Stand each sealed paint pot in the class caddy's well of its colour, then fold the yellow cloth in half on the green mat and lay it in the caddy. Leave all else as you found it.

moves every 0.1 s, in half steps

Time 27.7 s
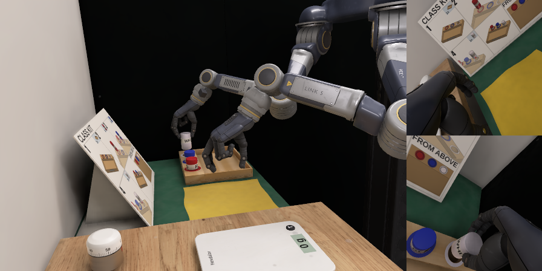C515 R475579560500600500400500505033t515521624i524569625m506570625r490543556l478542551e562545517 L510572446500600500600500507059t515490625i524416625m506416625r490460566l479461559e596544403

R506536518
R503518505
hold
hold
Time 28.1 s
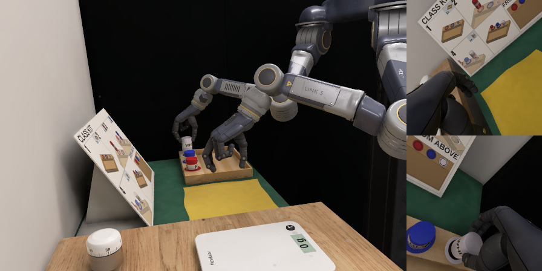C515 R476583561500600500400500505033t515521624i524569625m506570625r490543556l478542551e563547519 L510572446500600500600500507059t515490625i524416625m506416625r490460566l479461559e596544403

R503508500
R503518500e504502498
R503524500
R501526498499500502500
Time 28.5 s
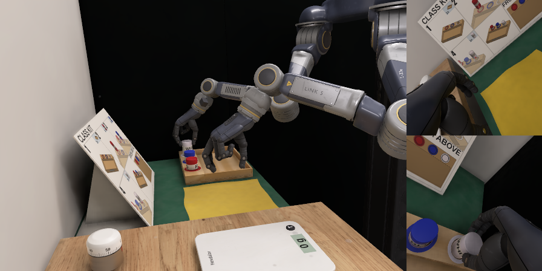C515 R476587561500600500400500505033t515521624i524569625m506570625r490543556l478542551e564548519 L510572446500600500600500507059t515490625i524416625m506416625r490460566l479461559e596544403

R503526500
R502522501t502517497i499492498m500492498
Rt501506499i499497499m500497499
Rt500499500i500501500m500501500
